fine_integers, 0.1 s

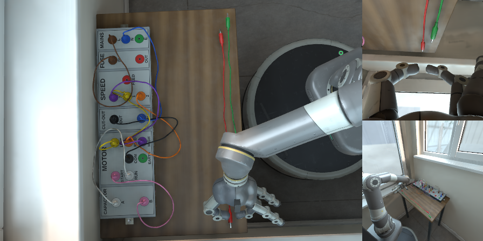R 552 171 78, 24 57 -79, -92 39 0, 14, tips 0 -20 158, 30 125 157, 0 17 160, -30 124 157. Base. Camera 614 12 1373, -4 -11 -99, -90 43 -1
55186,17103,7806,-14081,21238,4862,1418,0,-2002,15775,3034,12474,15662,0,1746,16005,-3034,12434,15684,0,0,0

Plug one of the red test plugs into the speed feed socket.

55181,17067,5606,-14084,21221,4837,1374,0,-1994,15809,3034,12455,15691,0,1735,16012,-3034,12428,15678,-1,0,0
